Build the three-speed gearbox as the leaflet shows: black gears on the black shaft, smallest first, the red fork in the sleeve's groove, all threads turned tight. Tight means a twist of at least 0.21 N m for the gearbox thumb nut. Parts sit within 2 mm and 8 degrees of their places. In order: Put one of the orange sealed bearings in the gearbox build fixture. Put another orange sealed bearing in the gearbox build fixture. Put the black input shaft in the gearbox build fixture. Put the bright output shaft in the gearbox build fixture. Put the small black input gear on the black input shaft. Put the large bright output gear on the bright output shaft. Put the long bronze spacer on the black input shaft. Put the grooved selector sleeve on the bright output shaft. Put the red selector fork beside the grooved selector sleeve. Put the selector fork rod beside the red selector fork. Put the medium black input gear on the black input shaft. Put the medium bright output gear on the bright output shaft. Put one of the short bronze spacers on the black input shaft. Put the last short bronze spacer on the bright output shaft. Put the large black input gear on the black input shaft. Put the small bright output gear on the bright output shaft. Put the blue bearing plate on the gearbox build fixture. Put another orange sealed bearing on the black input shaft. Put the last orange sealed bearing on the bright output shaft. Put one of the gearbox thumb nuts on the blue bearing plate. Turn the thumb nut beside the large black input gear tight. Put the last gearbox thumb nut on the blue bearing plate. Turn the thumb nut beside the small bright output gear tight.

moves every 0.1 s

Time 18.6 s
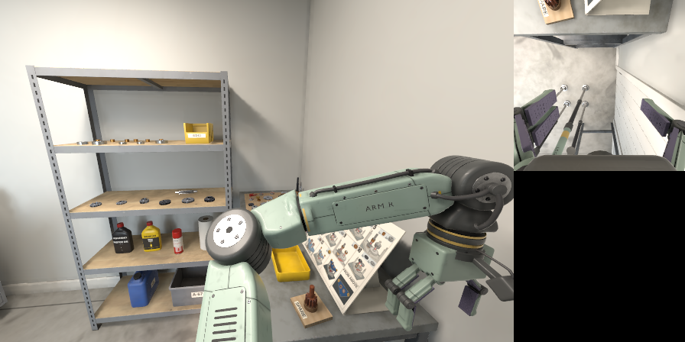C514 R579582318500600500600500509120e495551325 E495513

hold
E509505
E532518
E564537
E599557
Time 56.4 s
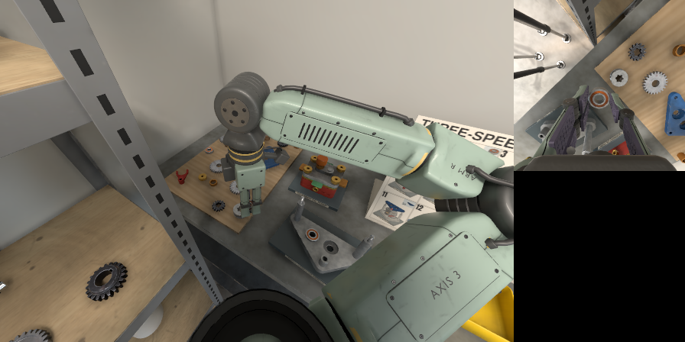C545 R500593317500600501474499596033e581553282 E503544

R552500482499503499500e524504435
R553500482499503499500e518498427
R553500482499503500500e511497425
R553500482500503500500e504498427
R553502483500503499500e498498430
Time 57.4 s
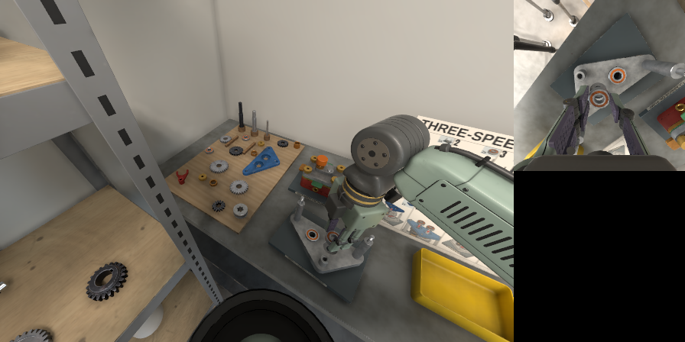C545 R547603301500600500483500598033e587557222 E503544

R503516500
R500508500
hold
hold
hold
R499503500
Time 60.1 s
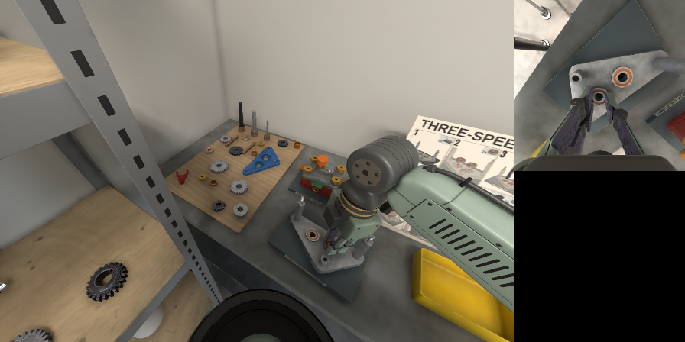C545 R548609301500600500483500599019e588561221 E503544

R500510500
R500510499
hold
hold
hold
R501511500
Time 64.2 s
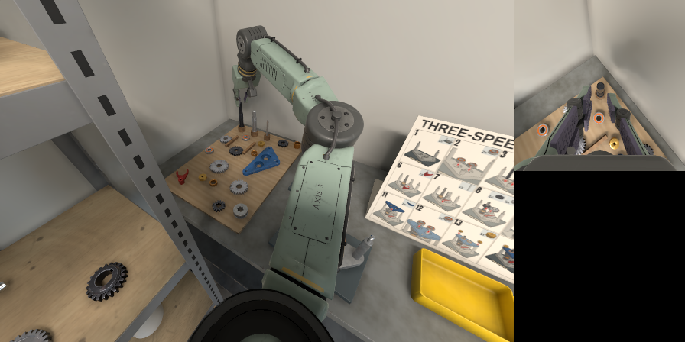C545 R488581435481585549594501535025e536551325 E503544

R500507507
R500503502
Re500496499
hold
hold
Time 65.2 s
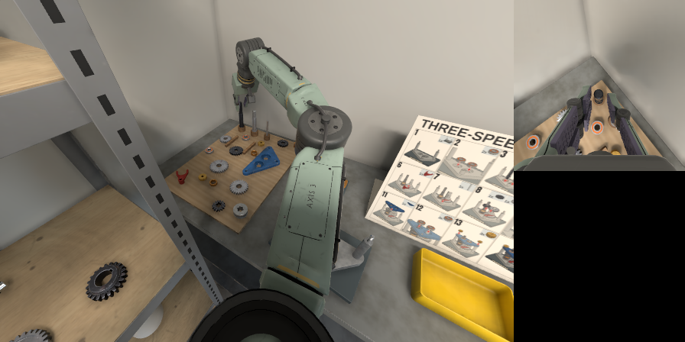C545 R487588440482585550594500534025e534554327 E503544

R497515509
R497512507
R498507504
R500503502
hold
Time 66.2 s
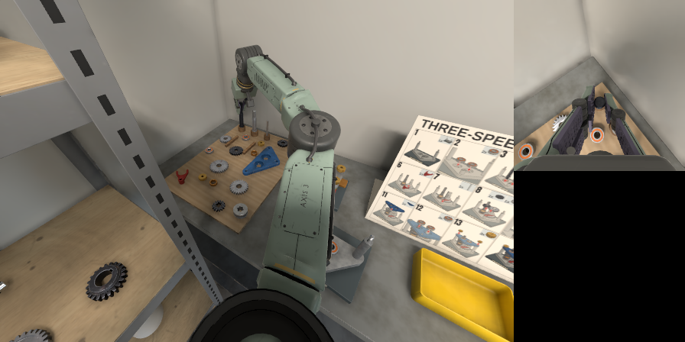C545 R486593443482585550594500534014e530558330 E503544

hold
hold
hold
hold
R500491500
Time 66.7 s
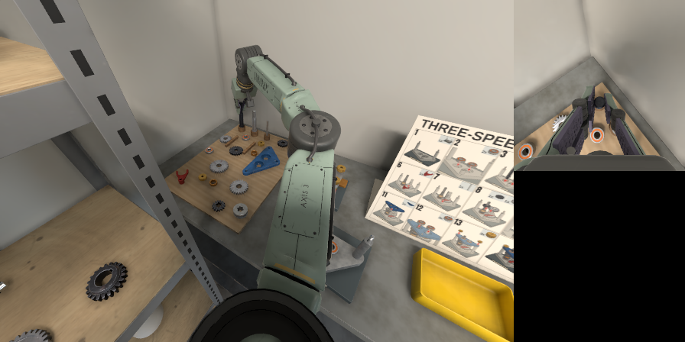C545 R486593442482585550594500534014e530558330 E503544

R500482500
R500474499
R500472496e495485497
R502473480500498500500e517481488
R506478460500496500500e543482478
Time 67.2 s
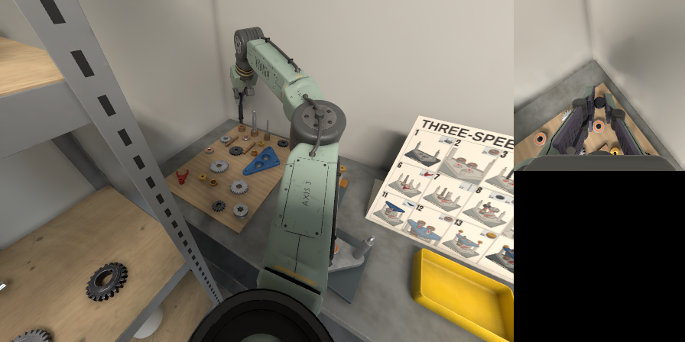C545 R487580437481585550594500535014e530552328 E503544

R511484447500494500500e556485470
R514489444500493500500e555495469
R517493445499492500500e550505470
R521494446499492500500e547506468
R524495446499492501500e545504464
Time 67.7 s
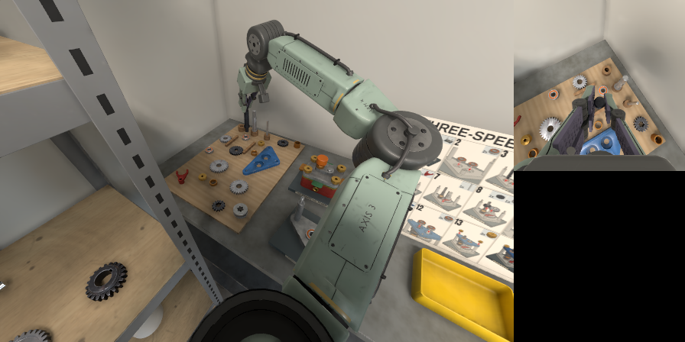C545 R495575409476585548588499547014e557549311 E503544

R526495446499492500500e542504461
R527496449499491500500e537507462
R528497450499491500500e534509461
R530498450499491500500e533512458
R531497449499491500500e530514458
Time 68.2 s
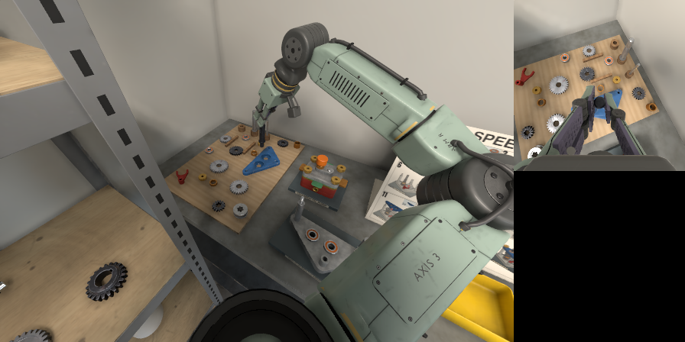C545 R509574383469585543581499559014e577553290 E503544

R531497450499491501500e527517458
R532498450499491500500e524517457
R532498451500491500500e521519457
R531498451500491500500e517519459
R530498450499490500500e515522459
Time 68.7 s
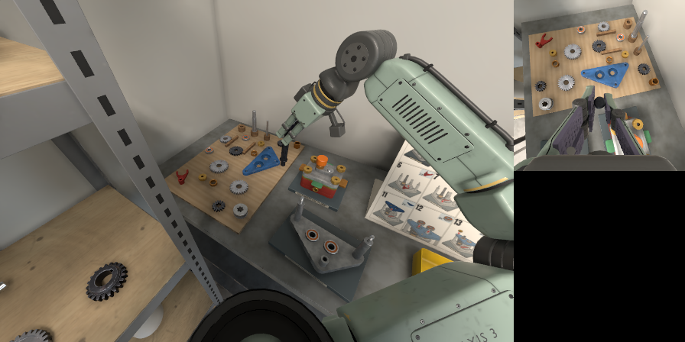C545 R525573358463585538571499571014e589562268 E503544

R528499449499489500500e512523460
R527500448499489500500e509517456
R525500446500489500500e506514453
R521501445500489500500e504518455
R516503443500489500500e502524458
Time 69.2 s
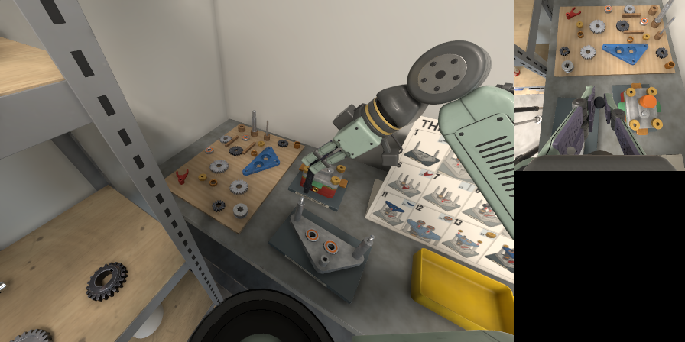C545 R537573330456585531556499583014e593572245 E503544

R510507445499489500500e500525464
R505511448499490500500e498525466
R501515458499492501500e496524471
R498519471499494501500
R498518486
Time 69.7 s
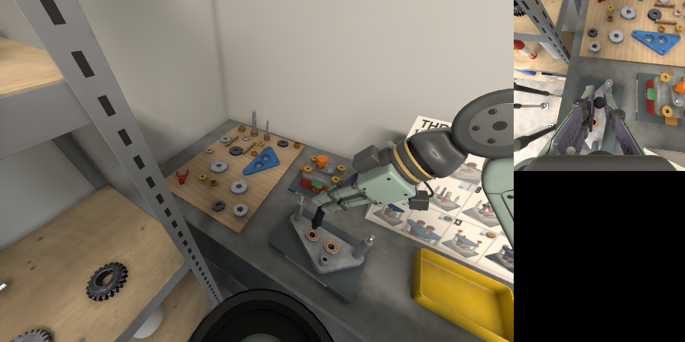C545 R538581309452585524544500590014e591585229 E503544

R499515495
R500508499
hold
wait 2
R501501500
R501503500
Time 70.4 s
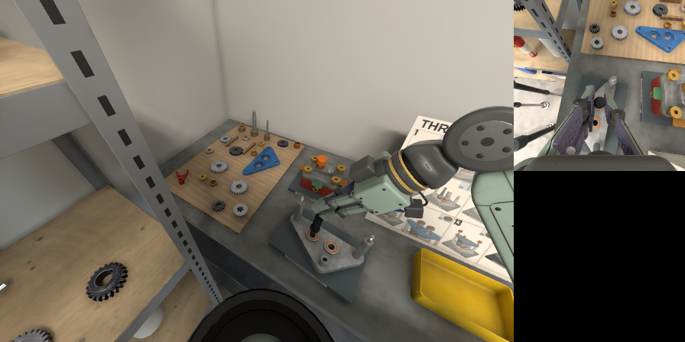C545 R538584309452585523544500590014e591589228 E503544

R501505500
R501505500
R501505500
R500505500
R500505500
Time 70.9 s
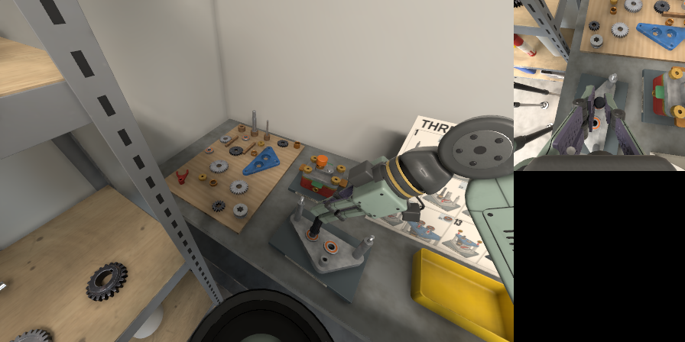C545 R538587309452585523544500590014e591591227 E503544

R500506500
R500506500
R500505500
R500505500
R501505500
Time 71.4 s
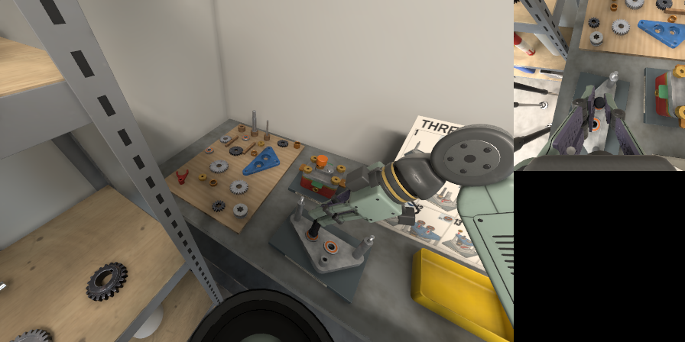C545 R538590309452585523544500590014e590594227 E503544

R501505500e499502496
R501504500
R500502500
hold
hold
R500501500500500500511
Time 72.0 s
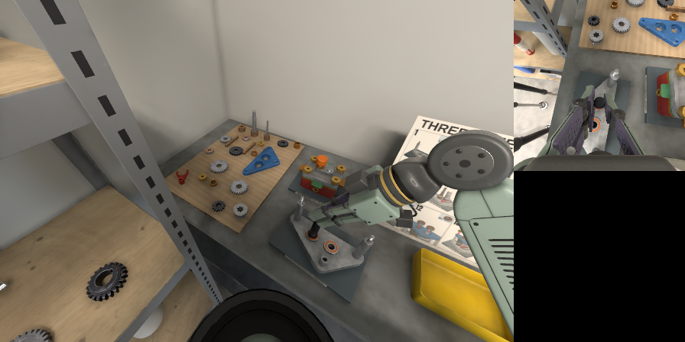C545 R539592309452585523544500590014e590595226 E503544

hold
hold
hold
hold
hold
R500496500
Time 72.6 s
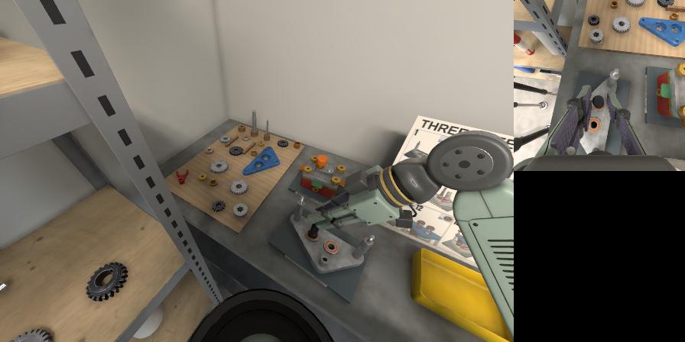C545 R539592309452585523544500590025e590595226 E503544

R500488500
R500477500
R500465500e505472506
R499463501e504467507
R498470504500501500500e503474508
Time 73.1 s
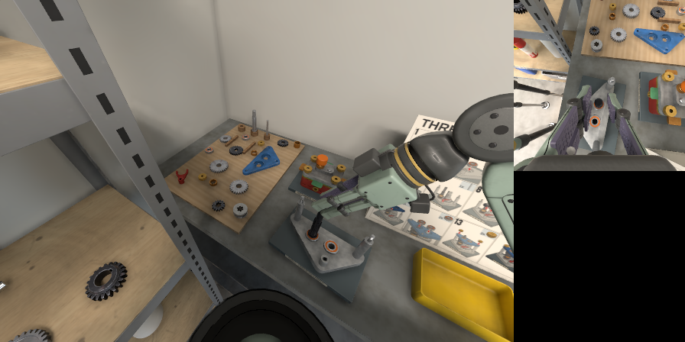C545 R538579309452585523544500590025e591584229 E503544

R495482515500504500500e502481513
R490490530501508501500e503483517
R486496542501513502500e502481523
R484502549501516502500e501480525
R483506553501517501500e501481527
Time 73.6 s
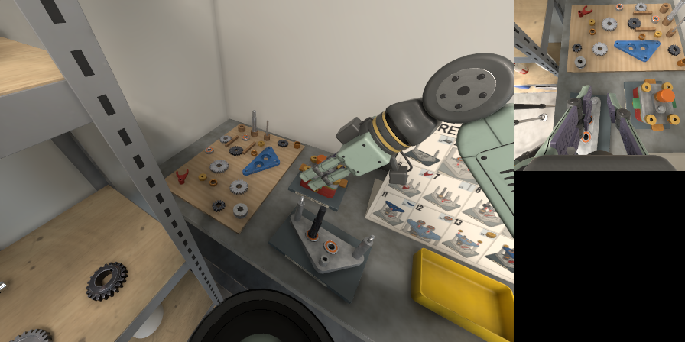C545 R533574325456584531558501581025e593574239 E503544

R483507554502518501500e499479528
R483508554502519501500e497477529
R483509554502519501500e495476531
R484508553502519500500e492473533
R484507553501519500500e489471536
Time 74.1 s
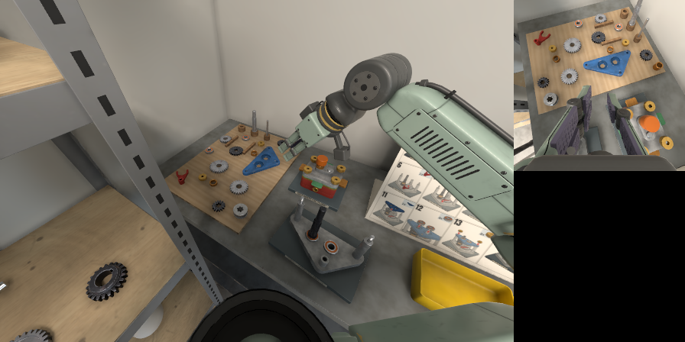C545 R525578352467583545581501559025e591561255 E503544

R483506554501519500500e485470540
R483505555501519500500e482470542
R484502553501518499500e479475545
R484500554500517499500e477489553
R484499554499515500500e474496555
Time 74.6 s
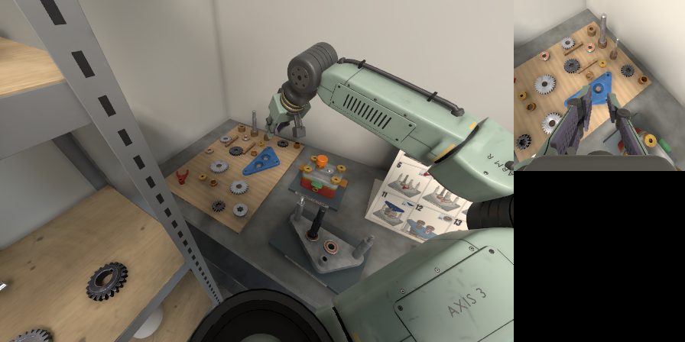C545 R516580380483584552595500531025e581549279 E503544

R484499553499512500500e472501553
R483498553500510499500e469505552
R482499553500508499500e466504548
R482501554500506499500e462500544
R483504553500504500500e462502539
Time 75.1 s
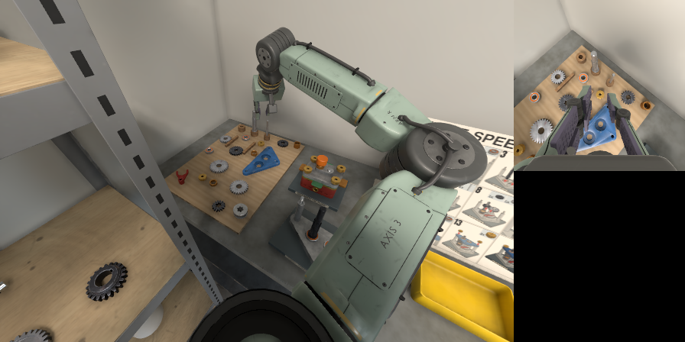C545 R507579408492585552599500515025e564549305 E503544

R484508548501503500500e464506535
R487514542e470510528
R492516531e479510520
R496515519
R500511508
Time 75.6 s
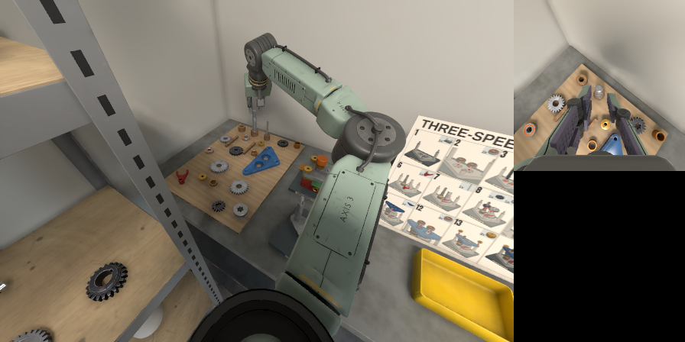C545 R502585426494585552599500512025e550553318 E503544

R500505503
R500502501500500500500
hold
hold
hold
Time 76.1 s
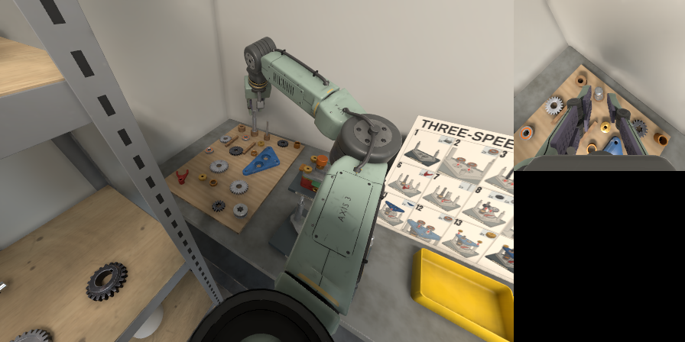C545 R502586427494585553599500512025e550554319 E503544

R500505503
R499511506
R498516509
R498517510
R498514508
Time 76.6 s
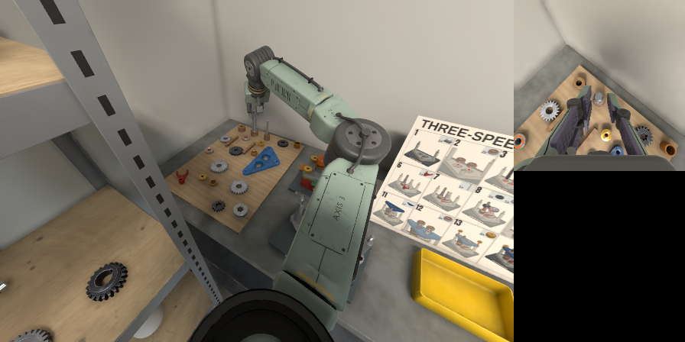C545 R501593431494585552599500512025e549558321 E503544

R499509505
R500503503
hold
hold
R500500500500500500482
hold
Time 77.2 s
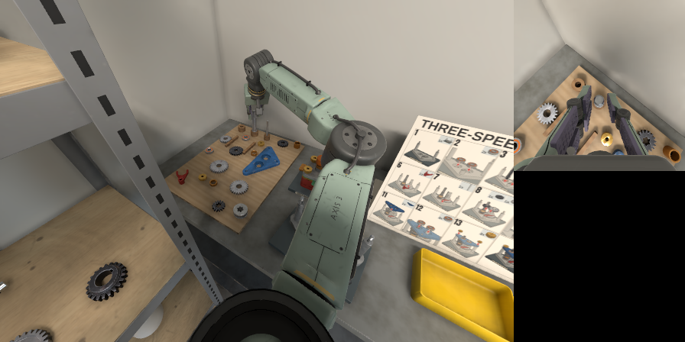C545 R501594432494585552599500512024e548559322 E503544

hold
hold
hold
hold
hold
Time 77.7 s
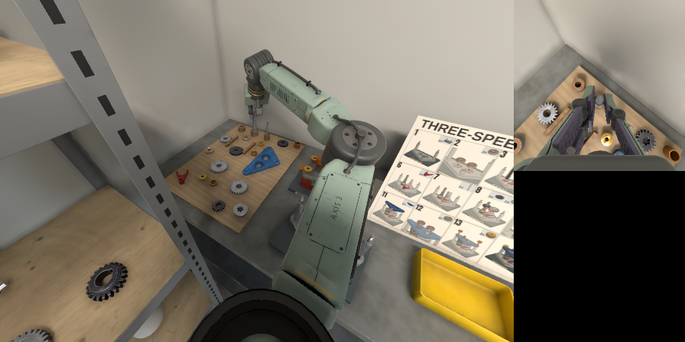C545 R501594432494585552599500512014e548559322 E503544

hold
Re499491498
Re498480495
Re496473493
Re494471492
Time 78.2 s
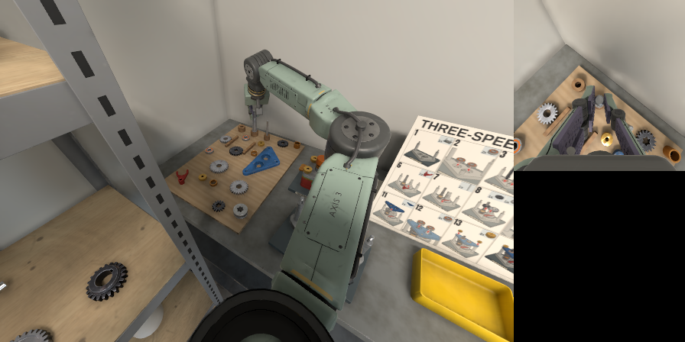C545 R501594432494585552599500512014e547552320 E503544

Re492473493
Re490474493
Re490477494
hold
hold
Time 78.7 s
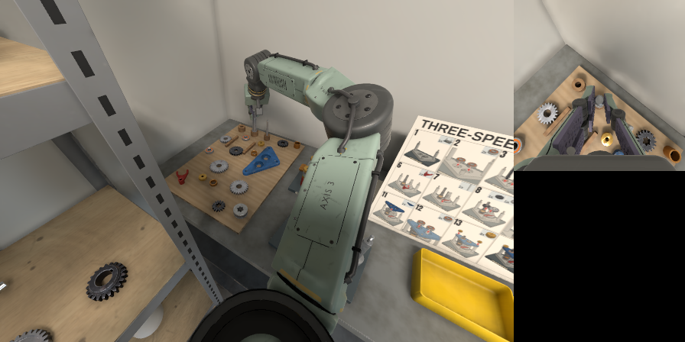C545 R501594432493585553599500512014e543541318 E503544

hold
R500492500
R500483500e501503501
R500474500e501505502
R501473497e504505500
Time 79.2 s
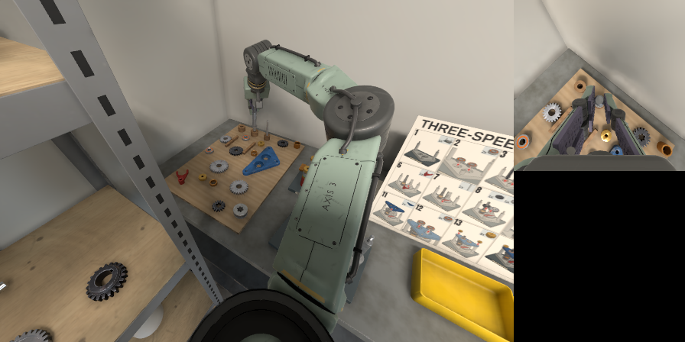C545 R501587432494585552599500512014e543542318 E503544

R505476483500499500500e517504492
R509480466500498500500e533506482
R514485454500497500500e544513476
R516488450500496500500e546518473
R518491448500494500500e543514468
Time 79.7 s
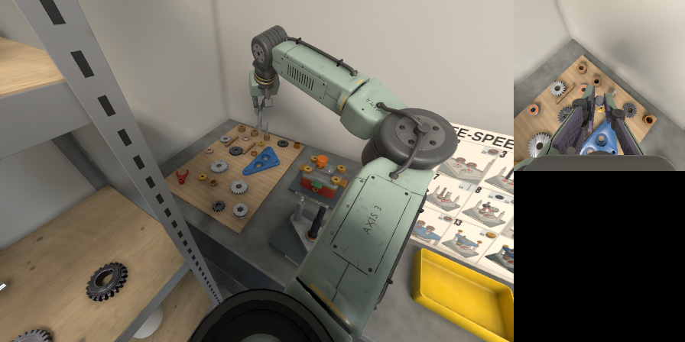C545 R507578412491584553599500517014e559547309 E503544

R519492447499493500500e539507463
R520493446499492500500e536504459
R521494447499492500500e533505458
R522496448499490500500e531508456
R523495448499489500500e529512456
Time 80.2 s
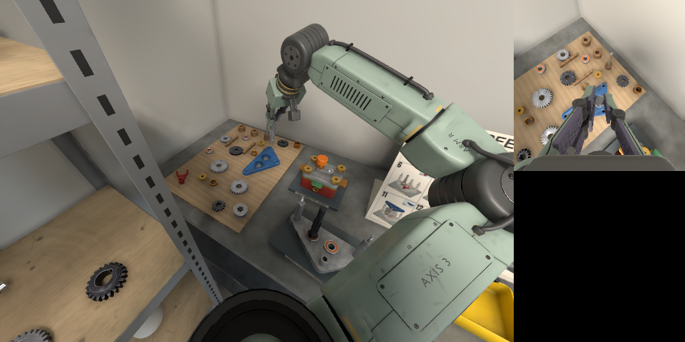C545 R518575385484584551595499531014e578550287 E503544

R523495449499488501500e526516457
R523495449499487500500e523519457
R524495449499485500500e520522458
R524495449499484500500e517524460
R524496450499483500500e514525462
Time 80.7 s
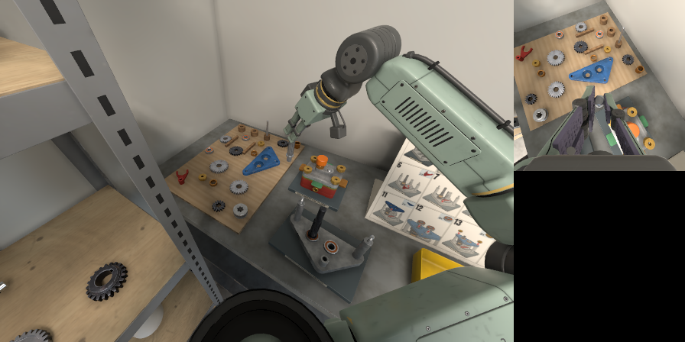C545 R530572359472585545585499553014e589561265 E503544

R525497448499482500500e511526463
R524497448499481500500e508520461
R522498449499481500500e505517463
R520500448499481500500e504522466
R519502446499481501500e502526470
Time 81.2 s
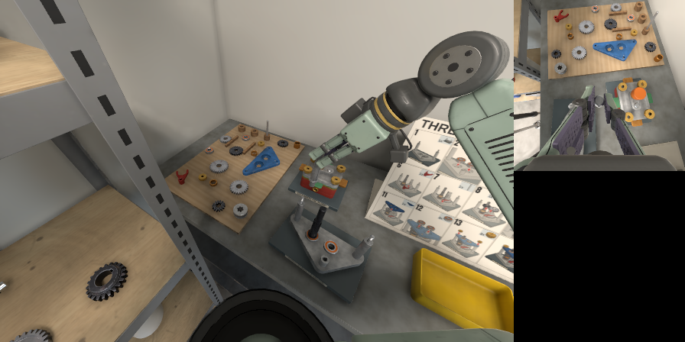C545 R542571332459585534563499578014e593572246 E503544

R517505445499481501500e500525470
R515508445499482500500e498520463
R512512447500484500500e494511455
R509517451500486500500e490506450
R506522460499490500500e489506454
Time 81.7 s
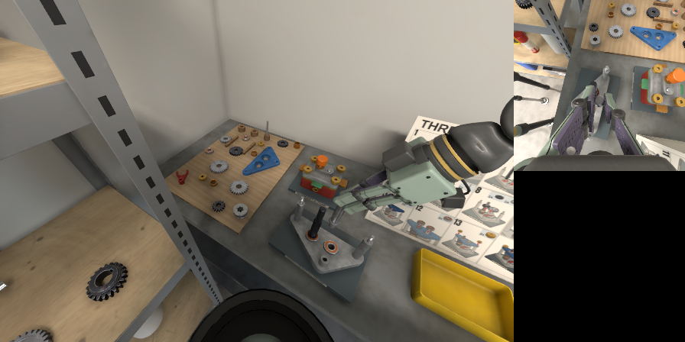C545 R548577305452585522540499592014e591582225 E503544

R503523474499493500500e489503464
R501522487e492504478
R500516495e496505490
R500508499e499505497
hold
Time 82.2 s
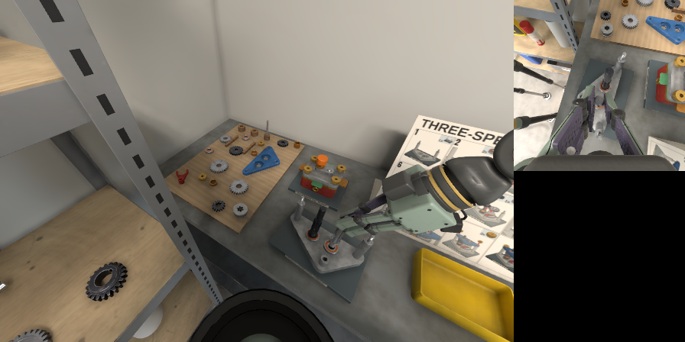C545 R549585300451585519536500593014e587584214 E503544

hold
hold
R500500500
R500502500
R500504500
R500505500
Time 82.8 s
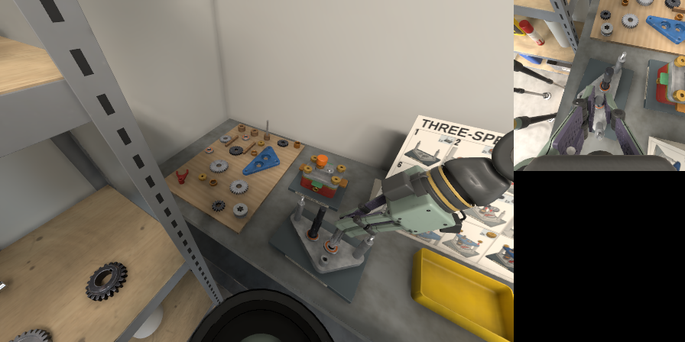C545 R549586300451585519536500593014e587585214 E503544

R500506500
R500506500
R500505500
R500505500
R500506500
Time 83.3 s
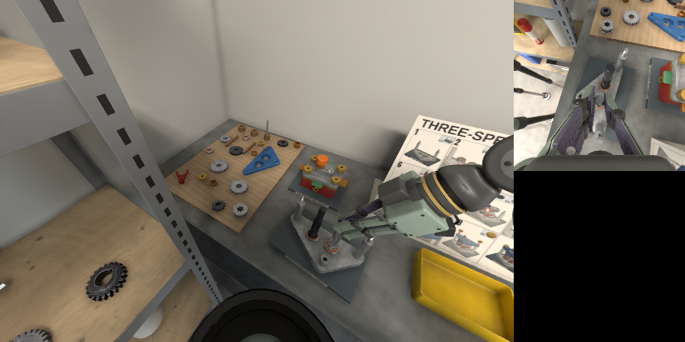C545 R548589300451585519536500593014e587587214 E503544

R500506500
R501505500
R501505500e499503498
R500505500e499503497
R500505500e499503498
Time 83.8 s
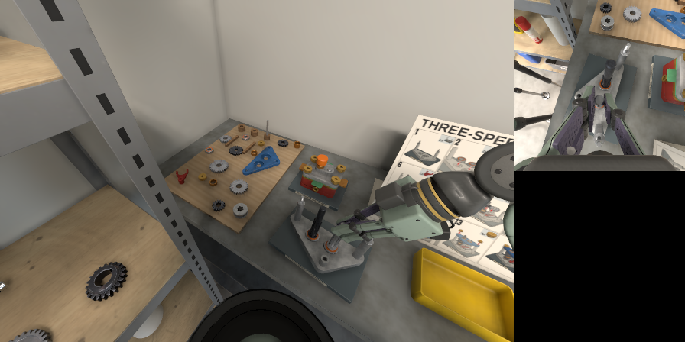C545 R549592300451585519536500593014e586589213 E503544

R500503500e499501497
hold
hold
hold
R500500500500500500500
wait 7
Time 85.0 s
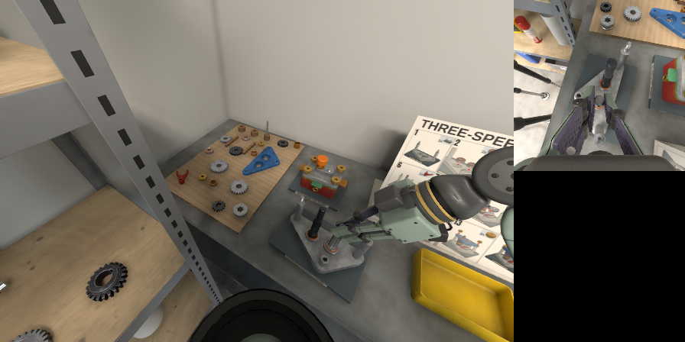C545 R549593300451585519536499593014e586590212 E503544

R500500500500500500511
hold
hold
hold
R500498500
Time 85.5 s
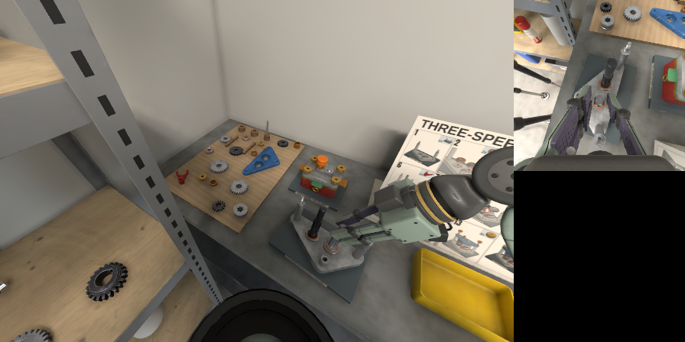C545 R549593300451585519536499593025e586590212 E503544

R500492500
R500482501
R500469501e504476506
R499461500499500500500e505469507
R497464500499501500500e503472507
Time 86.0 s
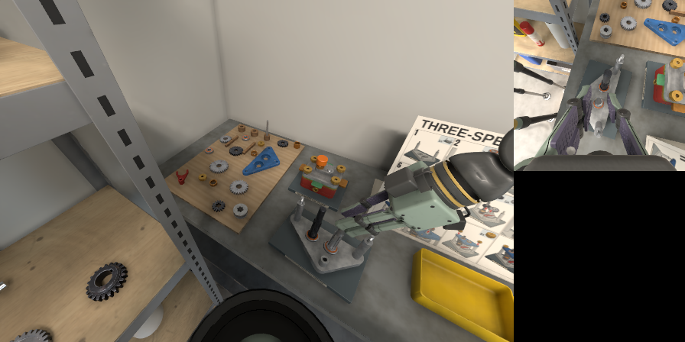C545 R549582300451585519536500593025e588581215 E503544

R496475502500502500500e502482508
R497487502500502500500e504502511
hold
hold
hold
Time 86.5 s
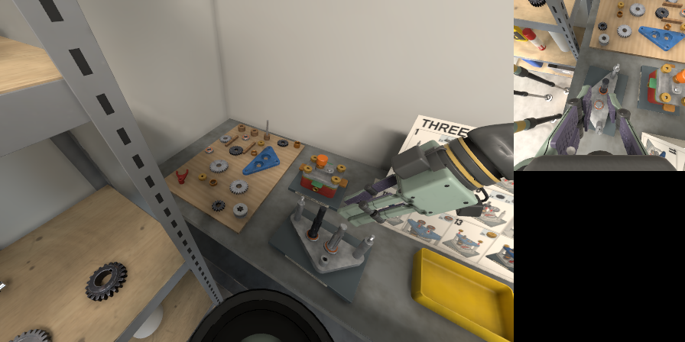C545 R547574301451585520538500592025e589578219 E503544

R494501502499503499524
R482503508498509497500
R470506513498514495500
R463511515497517493500
R461515516496518494500e512513548
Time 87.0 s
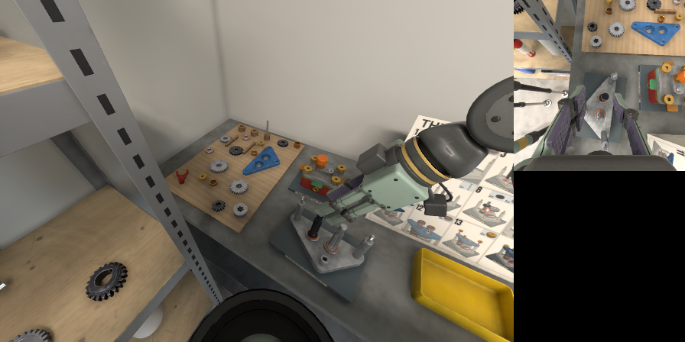C545 R537577305461589525553500585047e588571219 E503544

R459519518496518494500e514514559
R459521520495518495500e506486545
R458519518494518494500e497452531
R456518518494517494500e492443536
R456519520494517495500e485440543
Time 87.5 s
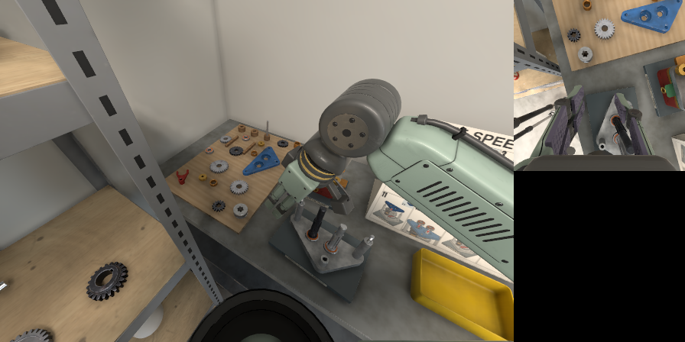C545 R515587315480595525577500564049e591560243 E503544

R456518520493518495500e480446555
R458515519493518496500e477466570
R459512519492518496500e476484579
R462510519492517497500e473493574
R463509518493518497500e469498568
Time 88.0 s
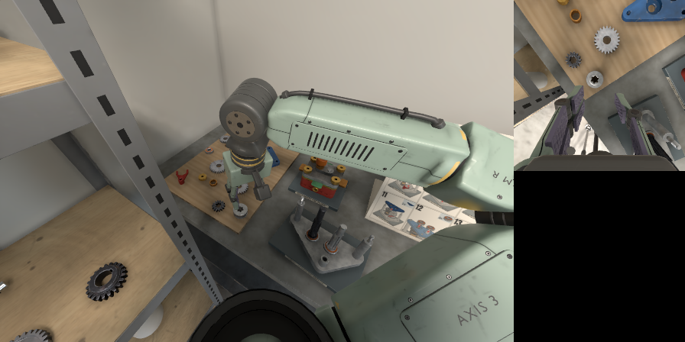C545 R494594325494599515593500537049e579544278 E503544

R466508516493518498500e469505560
R469508515493518499500e470507550
R472509514493518499500e472510543
R474513512494517499500e474512537
R478519510495515500500e480510527
